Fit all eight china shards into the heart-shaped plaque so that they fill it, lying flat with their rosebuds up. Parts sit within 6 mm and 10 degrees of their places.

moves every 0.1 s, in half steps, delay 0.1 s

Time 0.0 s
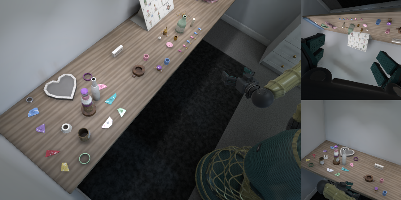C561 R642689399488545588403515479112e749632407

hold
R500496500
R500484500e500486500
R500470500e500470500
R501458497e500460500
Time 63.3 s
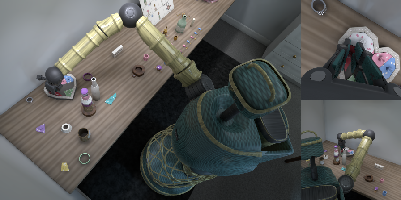C561 R394773402467593515542500591013e502666454

R497498495500500500507
hold
R498500496500500500510
hold
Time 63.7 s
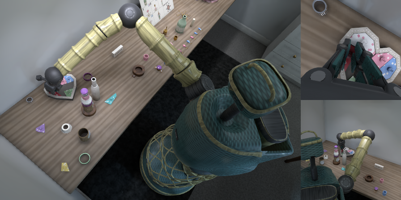C561 R394773402467593515542500591013e501666453

hold
hold
hold
hold
R502480499
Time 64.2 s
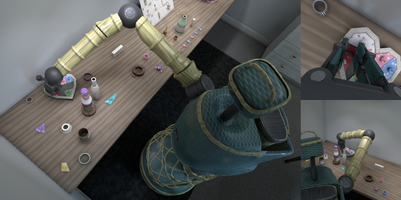C561 R394773402467593515542500591024e501666453

R500460496500502500500
R497444481500512500500
R497440462500524500503
R492448439502536499500
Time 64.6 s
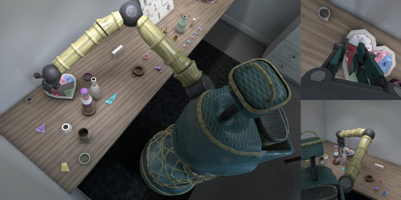C561 R393764399468593517548501588024e502663452

R492464424502544499506
R491480413503548501500
R491490413503550501503
R490496411501550502500
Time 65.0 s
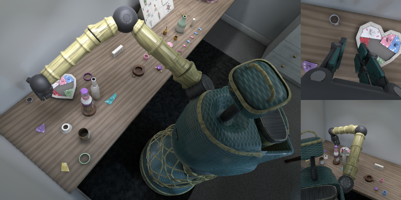C561 R392757383476593527574500567033e496657435

R490498411500550500500
R493502412500548500500
R491506413501548502500
R490508416503546501500
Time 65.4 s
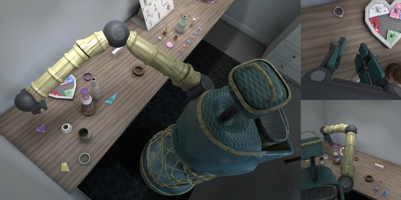C561 R390757364487593534594500535034e487659413

R493510421502542499500
R494514434500530500500
R496514451501518502500
R498516474501508502500
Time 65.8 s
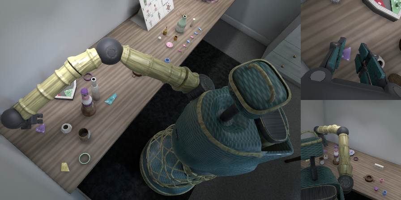C561 R388760348498593537600500508034e482666394

R498514492
R498510501
hold
hold
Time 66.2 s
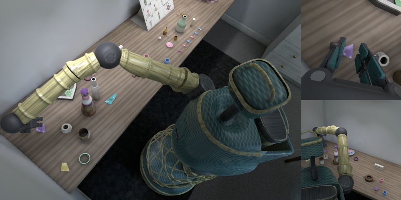C561 R388763346498593537600500506034e480669391

hold
R501526502e497508495
R502552504
R502560504
R500552504
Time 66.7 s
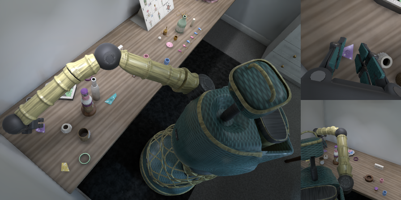C561 R388768346498593537600500506034e479671390

R500538504
R501526502500500500493
R500514500
R500508500
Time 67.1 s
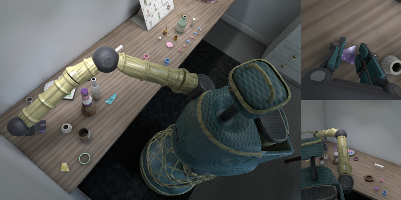C561 R388777347498593537600500506034e478676390

hold
hold
R502500499500500500481
hold
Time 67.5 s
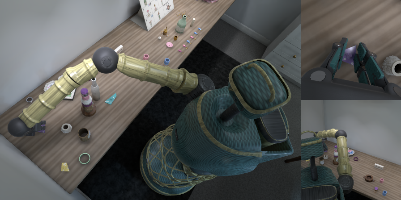C561 R388778347498593537600500506027e478677390

hold
hold
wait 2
R500480500
R499458503500498500500
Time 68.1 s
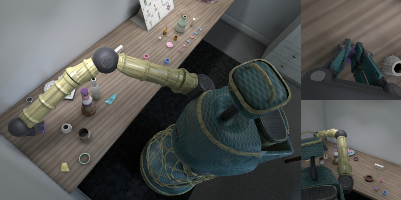C561 R388778347498593537600500506014e478677390

R499438516500488500500
R499432534500476500500
R500442554500460500500
R498458568499450498500e530450579
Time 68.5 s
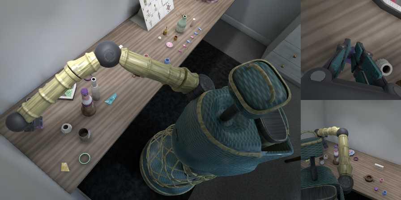C561 R387767350494593537599500515014e481669395

R498474577499446498500
R498484579500444500500
R502492581500444500500
R506492581500444500500
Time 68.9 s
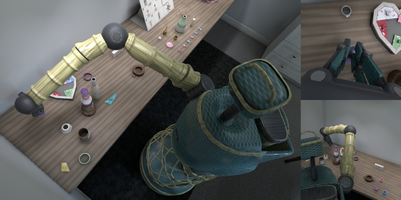C561 R387760366480593532585500553014e487660414

R513494581497444499500
R518496578497444499500
R528500575500446500500
R535502572500446500500
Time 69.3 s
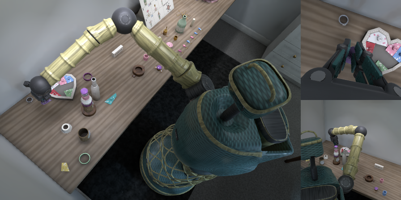C561 R389759384469593520555500584014e496659438

R542502568499444498500
R548504566499444498500
R550506562500444500500
R553508559500444500500
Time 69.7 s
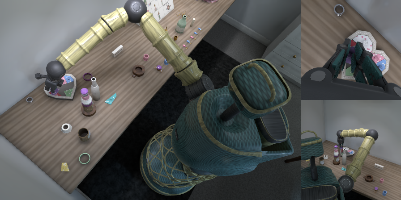C561 R398760399463593506516500599014e509662462

R553510554499448498500
R551514551499454498500
R543522542499466498500
R531526532500480500500
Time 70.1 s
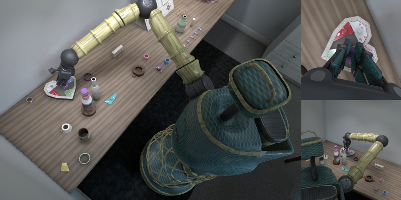C561 R409763412463593491477500597014e524671482

R517524516500490500500
R506520504
hold
R499502498
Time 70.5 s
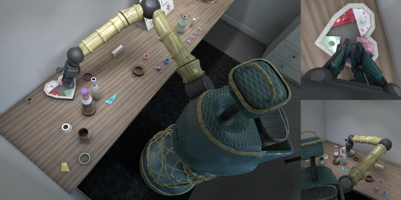C561 R414768416464593487467500595014e529675487

hold
hold
R500502500
R500506500
R502508499
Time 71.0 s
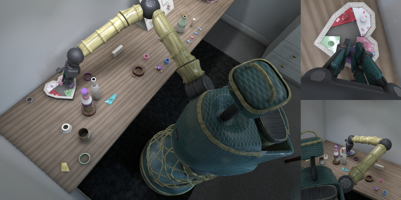C561 R414769417464593488468500595014e528676487

R502510499
R502510499
R500510500
R499510498
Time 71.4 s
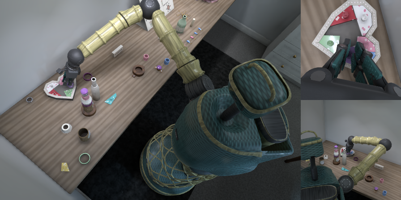C561 R414771417464593488468500595014e528676487

R501512497
R502510499
hold
R500498500
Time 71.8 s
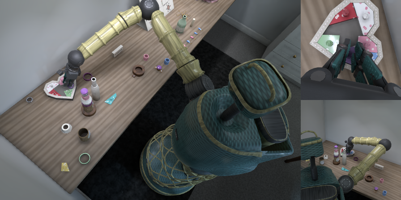C561 R414773417464593488468500595014e527677486

hold
hold
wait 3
R503500501
R504500503500500500507
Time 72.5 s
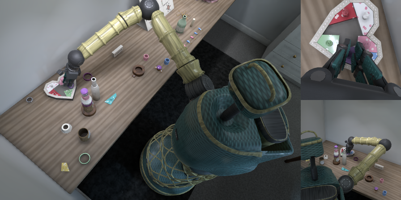C561 R414773417464593488468500595014e527677486

hold
R500498500500500500510
R500498500500500500509
hold
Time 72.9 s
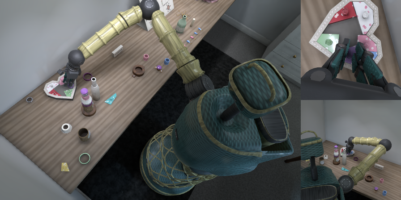C561 R414773417464593488468500595024e528677487

hold
R501500497
hold
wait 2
R503478501
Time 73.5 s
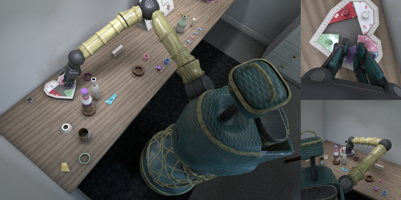C561 R414773417464593487468500595023e528677487

R507458505
R526446521
R549450541502502499504
R567462559501504497500
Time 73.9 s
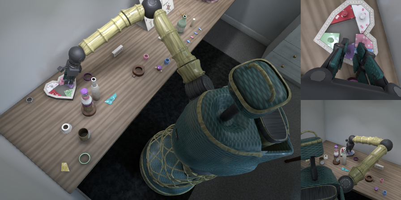C561 R416766419464593488468500595023e532676490

R576474570501506497505
R580482572501506497500
R584488572500506496500
R587492569500506496503
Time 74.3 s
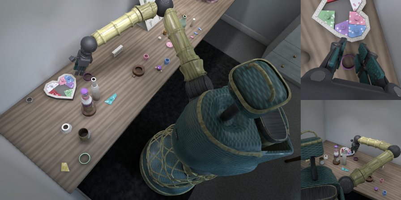C561 R432759434465593489471500596031e552682502

R590494561503506496500
R599496538503506496500
R603498510502506495500
R594502470502506495500
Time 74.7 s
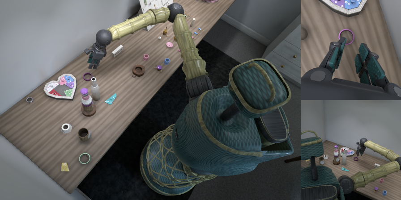C561 R452758446466594491476500597034e575700513

R578504433502506495500
R558504409503506496500
R545504396503506496500
R538504390500506496500
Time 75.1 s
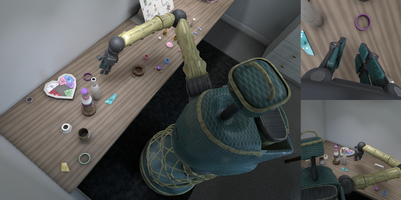C561 R469759435467594493480500598034e580707515

R533506390500506496500
R530508398500506496500e426422467
R528508406
R524510421499502498500
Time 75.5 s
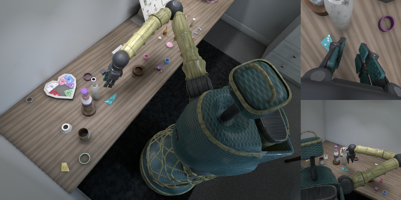C561 R476760412469595496485499599034e566689509

R518510438499502498500
R510512462
R502514486
R499510498
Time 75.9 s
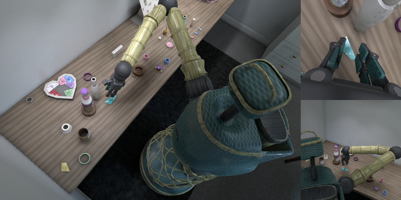C561 R480762399470595497487499599034e555679503

hold
hold
hold
R497524499
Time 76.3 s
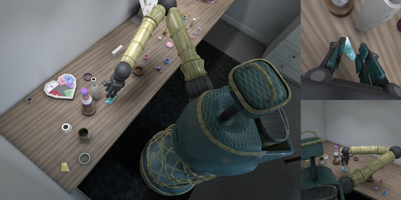C561 R480764399470595496486500599034e554679503

R496548500
R496556500
R496550500
R497538499
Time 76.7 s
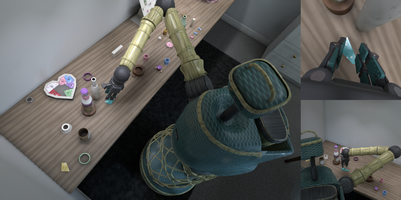C561 R479772399471596496486500599034e551680502

R497526499500500500493
R499514498
R499506498
hold
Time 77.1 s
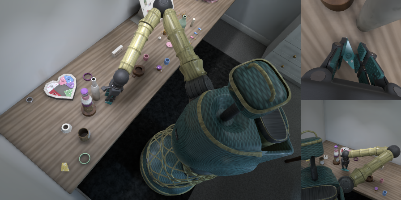C561 R479778399471596496486500599027e548681501

R502500499
R502500499500500500481
hold
hold
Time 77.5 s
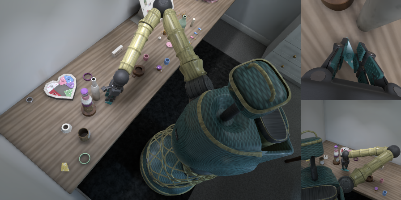C561 R479779399471595496486500599015e548681501

hold
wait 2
R503478496
R507456496
R515432495e527494509
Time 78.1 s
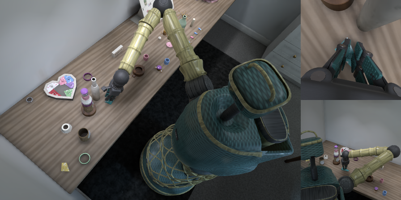C561 R479777399471595496486500599014e549681501

R518418500
R506414526
R491420554
R473440578
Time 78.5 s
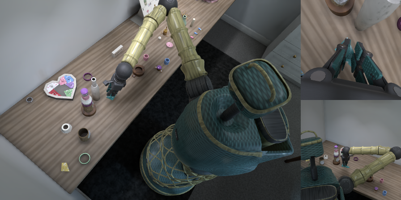C561 R481761400470595496487500599014e558681505

R460462591
R452480597500508500500
R449488596502516499500
R444492590503532501500
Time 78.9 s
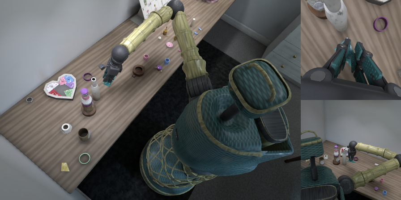C561 R474751419471595496488501599014e571692511

R437496580503548501500
R429498568503558501500
R419498553503560501500
R411498528503558501500e422426458
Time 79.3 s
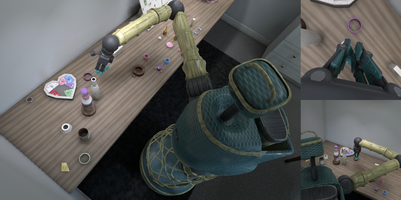C561 R460750437471596505520501598014e569690510

R407500505503558501500e403420443
R406502481503558501500e390420429
R411502463503558501500
R417504449501558502500
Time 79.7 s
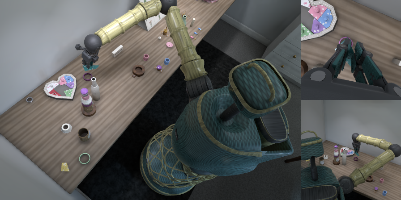C561 R441750439477596517560500580014e550673499

R422506440501558502500
R425508437501558502500
R426510436501556502500
R429516437501556502500
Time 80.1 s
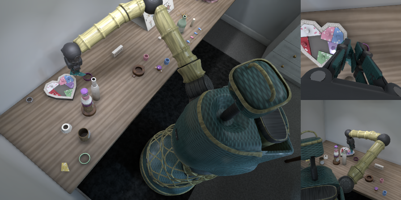C561 R424751427487596526588500547014e526662478

R430524439501556502500
R436534442501552502500
R444542449501546502500
R464548467501532502500
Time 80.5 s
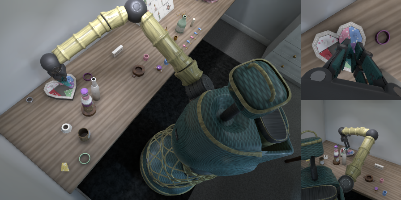C561 R408757414498596530600500507014e506662457

R480550481501518502500
R492540493
R499524498
R502510499
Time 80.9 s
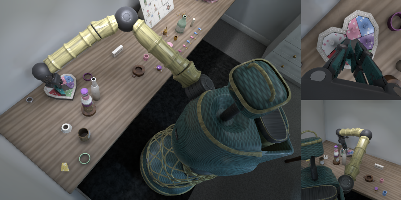C561 R403767409503595530600500490014e497667448

hold
hold
R500506500
R500514500
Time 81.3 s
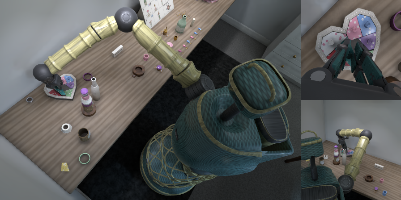C561 R403769409502595530600500491014e497668448

R502514499
R502510499
hold
hold
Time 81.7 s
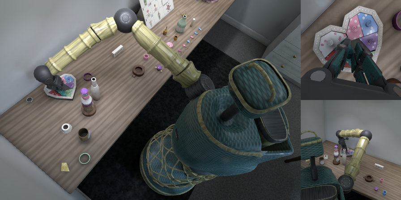C561 R403771409503595530600500491014e496669448

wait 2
R499500498
R499502498
R502504499
R502504499
R500504500
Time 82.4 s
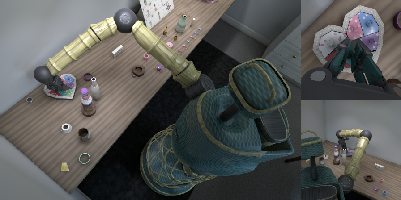C561 R403772409503595530600500491014e496670448

R499506498
R499508498
R502506499
R502498499
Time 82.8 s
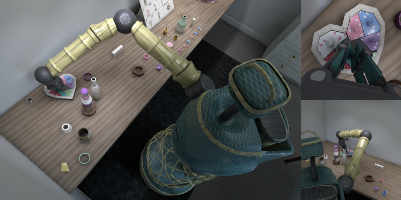C561 R403774409503595530600500491014e496671448

hold
hold
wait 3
R499498498
R496498497500500500507
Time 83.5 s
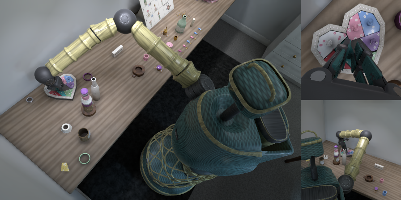C561 R403774409503595530600500491014e496670448

hold
R500500500500500500510
R502500499500500500509
hold
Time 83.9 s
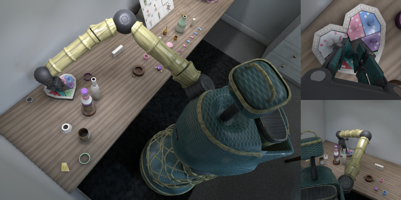C561 R402774409503595530600500491024e496671448

hold
hold
hold
R501478497
R503456492
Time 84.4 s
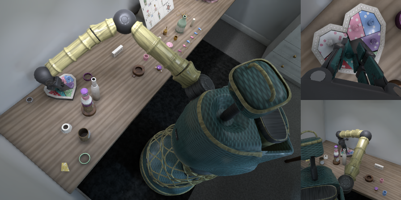C561 R402774409503595530600500491023e496671448

R508444467500494500500
R516446441500484500504
R518456418502472499500
R521470403502462499508
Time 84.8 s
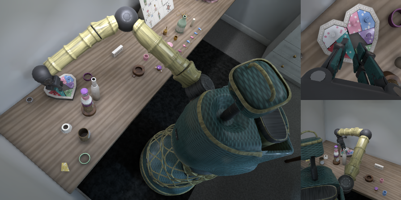C561 R404763402501595530600500497023e497665446

R523482397502458499500
R523488397502456499500
R525492396500456500500
R524494395501456502500
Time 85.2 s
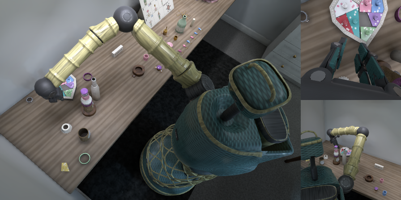C561 R409758380492595530596500527031e496660439

R524496395501456502500
R523496393500456500503
R524498395500456500500
R525500396500456500500
